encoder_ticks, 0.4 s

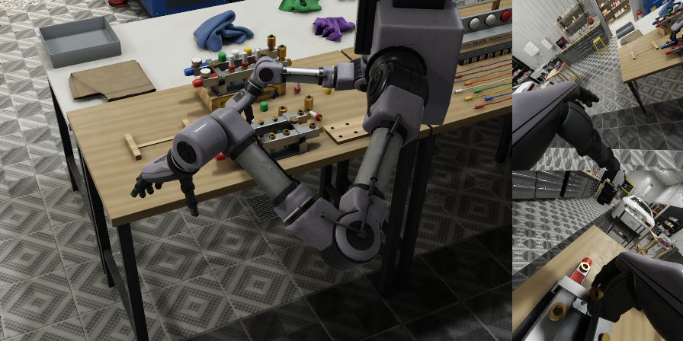R joints -3 29 97 48 -61 -31, 447 -372 98, -1 2 -100, 87 50 0, 22, tips 15 28 124, 22 65 126, 5 66 125, -12 43 56, -28 40 51. L joints 23 63 119 80 -86 -3, 480 400 458, 0 0 -100, -82 57 0, 96, tips 15 12 123, 26 -105 124, 5 -106 125, -16 -106 122, -40 -102 103. Torso joints 704. Base. Camera 202 1417 1335, 8 -79 -61, -99 -10 -1
2009,2374,3156,2591,1353,1701,22,15,28,124,22,65,126,5,66,125,-12,43,56,-28,40,51,2310,2761,3401,2960,1068,2010,96,15,12,123,26,-105,124,5,-106,125,-16,-106,122,-40,-102,103,704,0,0,2048

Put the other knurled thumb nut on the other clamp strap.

2012,2370,3150,2590,1355,1695,7,18,49,118,21,54,122,5,56,121,-12,43,56,-27,39,51,2310,2761,3400,2960,1067,2010,96,15,12,123,26,-105,124,5,-106,125,-16,-106,122,-40,-102,103,703,0,0,2048
